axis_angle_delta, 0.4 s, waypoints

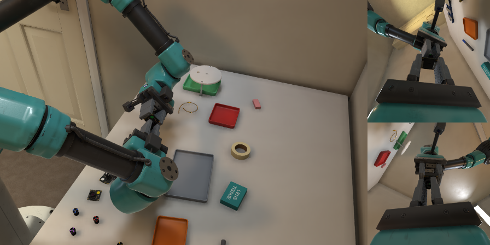R 657 -48 179, 0 100 -1, -81 0 59, 13. L 655 -9 182, 0 -100 0, 64 0 -77, 31. Camera 789 -651 765, -6 74 -67, 99 10 3

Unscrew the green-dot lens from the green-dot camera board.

right position: 0.0 -0.1 0.0; rotation: 0.01 -1.00 0.00 49.2; gripper: 0.0
left position: 0.3 0.0 0.1; rotation: 0.01 1.00 0.00 49.2; gripper: 0.0
